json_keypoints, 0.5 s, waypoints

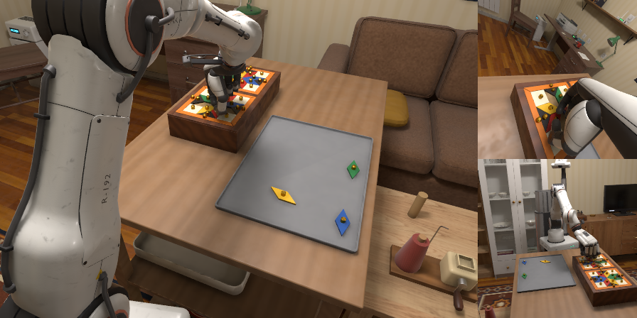R 729 -62 87, 0 0 -100, 92 39 0, 4, tips 24 48 155, 25 86 157, 9 62 105, -14 57 94, -30 56 84. Base. Camera -87 -218 578, 77 8 -63, 13 -99 3
{"arm": {"points": [729.6, -62.0, 207.1, 718.1, -66.9, 87.1, 740.6, -57.4, 87.1], "thumb": [24.1, 47.9, 154.7], "index": [25.4, 85.8, 157.0], "middle": [9.1, 61.5, 105.3], "ring": [-13.7, 57.0, 93.5], "little": [-30.0, 55.8, 84.4]}, "base": [0.0, 0.0, 0.000]}

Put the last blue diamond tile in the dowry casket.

{"arm": {"points": [683.4, -112.4, 235.2, 671.9, -117.2, 115.2, 695.2, -108.5, 115.2], "thumb": [24.3, 48.1, 154.6], "index": [25.0, 85.4, 156.9], "middle": [8.3, 61.8, 105.4], "ring": [-13.7, 56.9, 93.4], "little": [-29.7, 55.8, 84.6]}, "base": [0.0, 0.1, 0.000]}
